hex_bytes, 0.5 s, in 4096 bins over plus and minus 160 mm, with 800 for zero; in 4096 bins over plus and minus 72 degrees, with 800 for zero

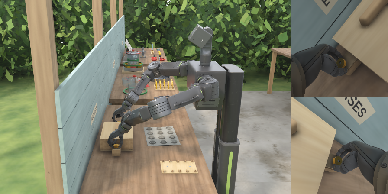R -176 819 1913, 1 100 1, -97 1 22, 27, tips 13 20 104, 20 59 105, 4 59 105, -8 34 54, -18 33 48. L -163 822 1580, 3 100 0, 98 -3 -19, 30, tips 14 -17 104, 20 -60 105, 4 -60 105, -8 -33 54, -18 -33 48. Base. Camera 882, 0 32 95, 100 0 0

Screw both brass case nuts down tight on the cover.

7F77FB8157FE80F5A8B0480A8087FF7FC7C780080A7E88028018018237FC8008208087F47FC8018065A5DDA7F87E180180284480180E82C8018008008007FE800811800800800
